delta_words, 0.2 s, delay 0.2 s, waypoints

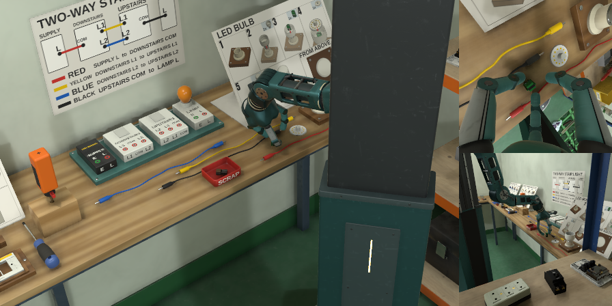R 58 1204 1650, 34 90 27, 89 -22 -40, 41, tips 0 -29 152, 25 14 152, -24 14 152. Base. Camera 1240, -4 61 79, 100 6 0

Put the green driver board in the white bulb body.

R left 1 tipaway 0 close 16t500510500i492495500m508495500 B500500500
